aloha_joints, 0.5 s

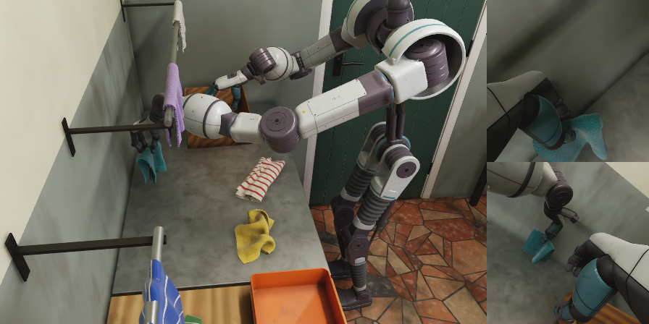R joints 39 40 -40 128 14 -86 52, 620 -138 1064, 26 0 -97, 97 0 26, 64, tips 22 16 153, 30 100 155, 6 100 155. L joints 74 10 -67 53 44 -57 30, 919 -39 956, -1 0 -100, -97 24 1, 6, tips 18 -38 154, 27 -64 155, 6 -65 155. Torso joints 566. Base. Camera 666 1351 1913, -7 -79 -60, -100 10 -1
[1.286, 0.168, -1.174, 0.918, 0.762, -0.991, 0.518, 0.05, 0.018, -0.038, 0.154, 0.027, -0.064, 0.155, 0.006, -0.065, 0.155, 0.686, 0.693, -0.702, 2.240, 0.238, -1.508, 0.909, 0.54, 0.022, 0.016, 0.153, 0.030, 0.100, 0.155, 0.006, 0.100, 0.155, 0.566, 0.000, 0.000, 0.000]

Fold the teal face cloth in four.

[1.235, 0.208, -1.174, 0.999, 0.586, -0.833, 0.641, 0.00, 0.024, -0.066, 0.145, 0.029, -0.047, 0.147, 0.007, -0.055, 0.150, 0.686, 0.693, -0.702, 2.240, 0.238, -1.508, 0.909, 0.54, 0.021, 0.015, 0.153, 0.030, 0.100, 0.155, 0.006, 0.100, 0.155, 0.566, 0.000, 0.000, 0.000]
